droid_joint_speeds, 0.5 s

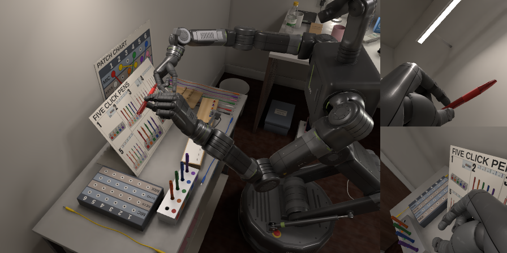R joints 96 9 -74 46 120 -59 28, 629 92 1058, -44 72 -53, 89 42 -17, 4, tips 15 33 124, 16 61 125, 6 43 75, -10 40 66, -21 39 60. L joints 47 10 19 103 58 -29 -40, 630 345 1207, 99 -11 -1, -1 -3 -100, 0, tips 15 -37 125, 16 -56 126, 6 -44 67, -10 -42 59, -22 -41 53. Torso joints 227. Base. Camera 441 916 1695, 10 -71 -70, -99 -14 0

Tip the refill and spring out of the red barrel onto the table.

[0.00, 0.00, 0.00, 0.00, 0.00, 0.00, 0.00, 0.96, 0.000, 0.000, 0.000, 0.000, 0.000, 0.000, 0.000, 0.000, 0.000, 0.000, 0.000, 0.000, 0.000, 0.000, 0.000, 0.00, -0.01, -0.01, -0.01, -0.01, 0.02, 0.01, 1.00, 0.000, 0.000, 0.000, 0.000, 0.000, 0.000, 0.000, 0.000, 0.000, 0.000, 0.000, 0.000, 0.000, 0.000, 0.000, -0.001, 0.000, 0.000, 0.000]
